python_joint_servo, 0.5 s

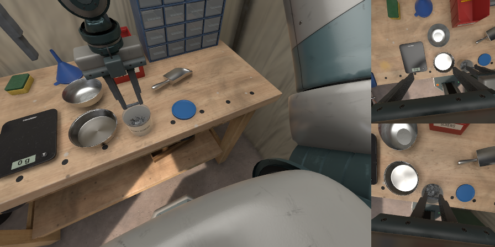R joints 126 17 -110 117 -62 69 -91, 458 -13 1006, 1 0 -100, 0 -100 0, 36. L joints 130 40 -100 104 123 -98 64, 516 203 1162, 0 0 -100, 0 -100 0, 128. Torso joints 620. Camera 120 -29 1334, 51 -24 -83, -42 -91 0
right.servo_j([2.204, 0.288, -1.921, 2.044, -1.085, 1.199, -1.585])
right.gripper.move(0.036)
left.servo_j([2.270, 0.690, -1.747, 1.811, 2.155, -1.713, 1.116])
left.gripper.move(0.128)
torso.move(0.620)

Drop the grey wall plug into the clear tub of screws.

right.servo_j([2.203, 0.285, -1.915, 2.059, -1.077, 1.197, -1.569])
right.gripper.move(0.025)
